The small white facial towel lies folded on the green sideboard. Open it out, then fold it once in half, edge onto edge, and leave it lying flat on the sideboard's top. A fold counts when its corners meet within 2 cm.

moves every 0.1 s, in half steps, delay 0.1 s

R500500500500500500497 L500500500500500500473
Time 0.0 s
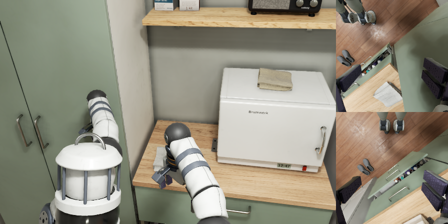C532 R501682417500600500439500579120e518645355 L434691483500600500439500579120e451639418

R499502506502496499500 L499512494496498501500
R497504514507492496490 L498530483489496504460
R496506526514486495500 L510550476483494504460
R494508536520480492482 L530566470476494505460e512512509
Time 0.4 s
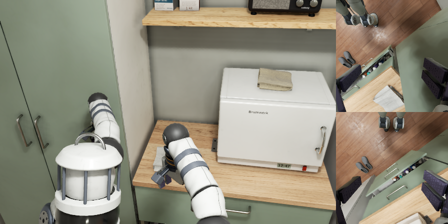C532 R500683420502600505434498575113e517645355 L435697480498600493436505577114e453641419

R492510541523478491500 L557564476481496504460e505506503
R491512545523476489494 L583548489489500502460e502502499
R491510545525474489500 L599532498498502500474e506504499
R491512545525474489493 L608530503500504498483e512510503
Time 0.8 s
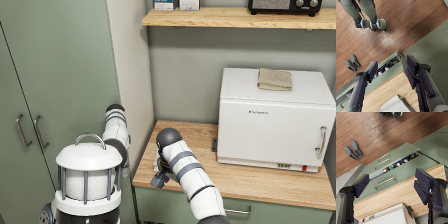C532 R498686429508597522421492561096e518646355 L451708477496598483435510576046e455642419

R492512543525476491500 L605528508503510497500e516516510
R491514545525474491494 L597526515503518495500e519520515
R491514545527474490500 L575520520505526495500e517518516
R490516545527474490494 L550514524508532494500e509512514
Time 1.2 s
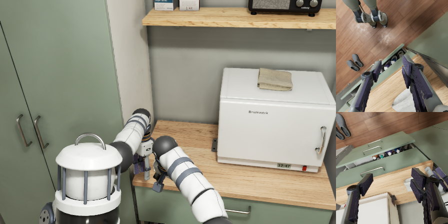C532 R497689439509591541411489544082e521648355 L470714479495599485445509583045e459647422

R490516545525474489500 L529510525508536494500
R490516545525474489495 L518506527508538494500
R491516545525476489500 L514504528508538494500
R491520545525476491494 L510504527507538496500
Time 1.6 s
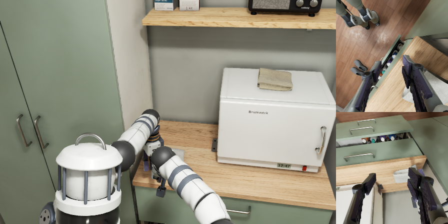C532 R494692448506581558404490524070e523652356 L475716485495600492470507595045e459647426

R490520545525474489500e521528509 L505504524507538496500
R490520543525474489495 L503502523507538496500
R490518541525476491500 L502502525509536496500
R492520541523476491500 L502504525507536496500e494498507
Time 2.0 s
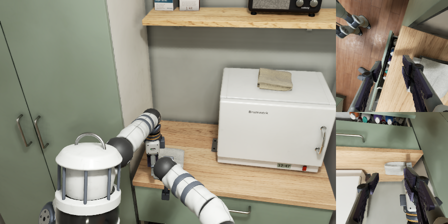C532 R492696458500570572400495505058e527657359 L476716490497600498498502600045e457646428

R492516535520480492497 L500502525507536497500
R495512523514486495500 L500502525507536497500
R497506512509492498500 L498502524507538496500
R499502506504496499500 L499502522507538496500
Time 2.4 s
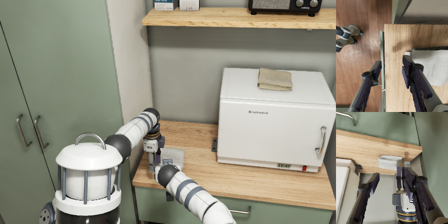C532 R491699463494562578400499493055e529661360 L476717495500600503526497597045e455645431

L500502525507536497500
L501502523507536497500
L500502525507536497500
L501502523507536496500e489496514
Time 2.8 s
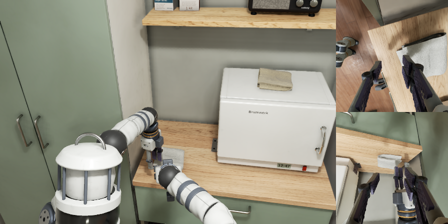C532 R491699464494561579400500493055e529661360 L477717500503600507551492585045e452644435

L500502525507538496500
L500502525507538497500
L501502523507536497500
L501502523507534497500
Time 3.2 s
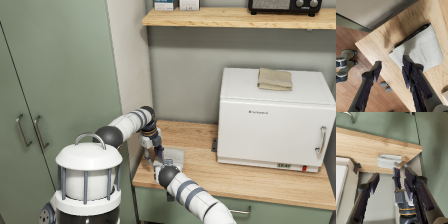C532 R491699464494561579400500493055e529661360 L477718506508599510573487567045e448643439

L500502518505528497500
L501502513504522499500
L500500508502512499500
hold
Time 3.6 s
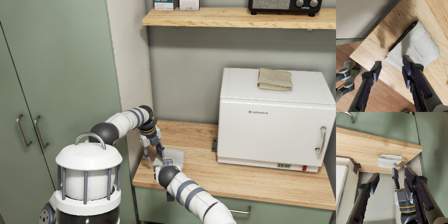C532 R491699464494561579400500493055e529661360 L477718509511599512583484554045e445642442

hold
L500504500500500500500
L495520503500500502500
L492538506499500504500
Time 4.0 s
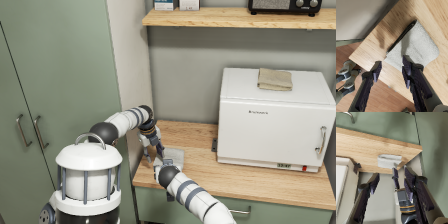C532 R491699463494561579400500493055e529661360 L476720509511599512583484554045e445643443

L492546508499500506500
L492544506
L495536503500500502500e514516509
L500524502500500502488e511512505
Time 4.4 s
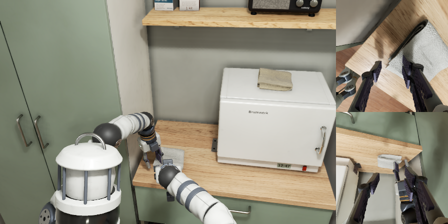C532 R491699464494562579400500493055e529661360 L475729510508599511583487554045e448646446

L505512503e507508506
L509502504500500500477e505506505
L511498507e505508503
L511500507500500500466
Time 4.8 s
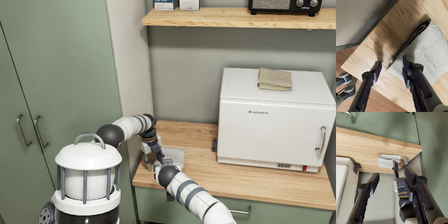C532 R491699464494562579400500493055e529661360 L477730511508599510583488554030e449648447

L511498507
L511498507500500500495
L509502506500500500495
L507502506
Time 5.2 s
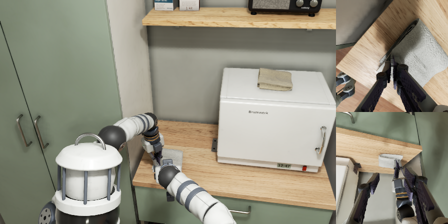C532 R491699464494562579400500493055e529661360 L479730513507599510584488554003e450650448

L505500503
hold
hold
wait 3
L507486496
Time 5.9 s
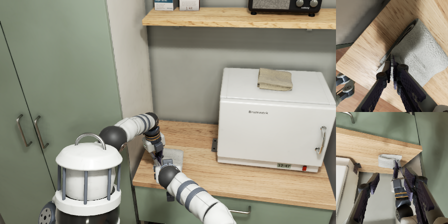C532 R491699464494562579400500493055e529662360 L479730513507599510584488554004e450650448

L515468487
L521452480
L523448479
L521454482
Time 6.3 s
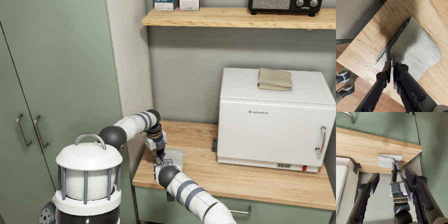C532 R491699464494562579400500493055e529661360 L483723510508599511583488554004e450648444

L515466487
L510480494
L503494497
hold
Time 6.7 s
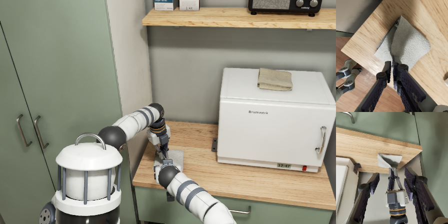C532 R491699464494562579400500493055e529662360 L486716508507599511583488554004e451647443

hold
hold
Le483492510
Le464486524
R500500500 Le455486533
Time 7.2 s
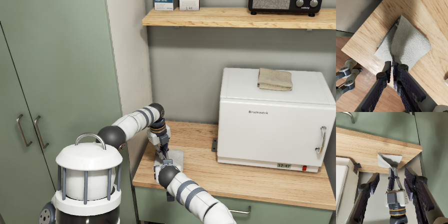C532 R491699464494561579400500493055e529661360 L486716508507599510583488554004e447645445

Le453490534
Le453494536
Le454500537
Le456506539
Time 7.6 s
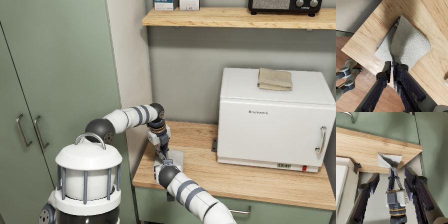C532 R491699463494561579400500493055e529661360 L486716508507599511584488554004e437644453

Le458510539
L500500500e458514539
Le462520540
L500502500498500500500e464526541
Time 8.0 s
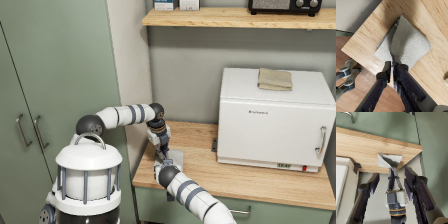C532 R491699463494561579400500493055e529661360 L486716507508599511583488554004e429647461

Le466530541
Le469532538
Le472538539
Le475542537
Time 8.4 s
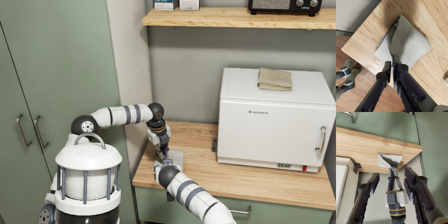C532 R491699463494561579400500493055e529661360 L486716507508599510583488554004e422654470

Le480542532
Le485544529
Le489546528
L500496500502498499500e491538522
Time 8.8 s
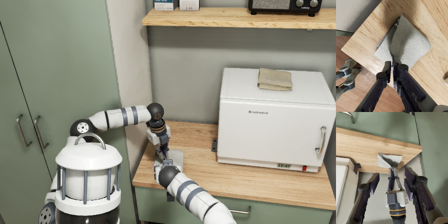C532 R491699463494562579400500493055e529661360 L486716508508599510583488554004e419663476

L502486499505492497500e492514508
L503472497509484496500e495490497
L503456495514474495500e494476488
L503450495516470493500e497472485
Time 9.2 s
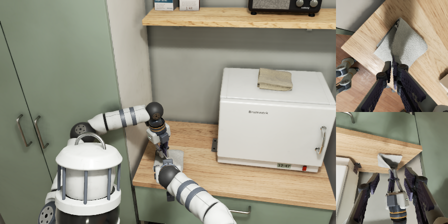C532 R491699464494561579400500493055e529661360 L486712507509598516578483560004e417663476

L505446495516468493500e500470482
L505442495518466492500e503468480
L503442495518466492500
L503444495516466493500
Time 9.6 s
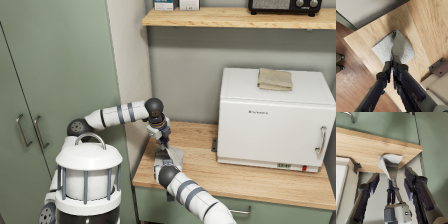C532 R491699464494562579400500493055e529662360 L487700506509595531560470574004e417656472

L503444495516466493500
L503444495518468494500
L503442495518468492500
L503444495518466492500
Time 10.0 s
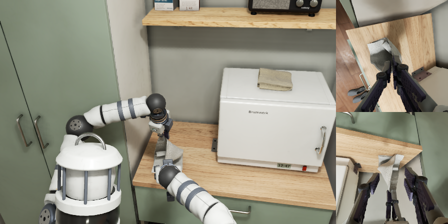C532 R491699464494562579400500493055e529661360 L487688505504590544539458582003e420649466

L503446497518466494500e527478471
L503444497518466494500e532480470
L503444495518466494500e534480467
L503442495518466492500e537482465
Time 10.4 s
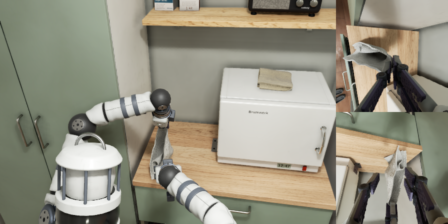C532 R491699464494562579400500493055e529661360 L488676504496583555515446583003e427645459

L503442495518468492500
L503446495518468494500
L503446495518468494500
L503450495518470494500
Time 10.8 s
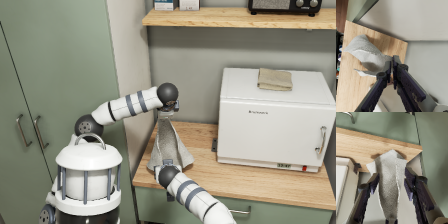C532 R491699464494562579400500493055e529661360 L489664503486576563492435576003e436642451

L500460498514476495500
L500472498509484498500
L502488499506492499500
hold
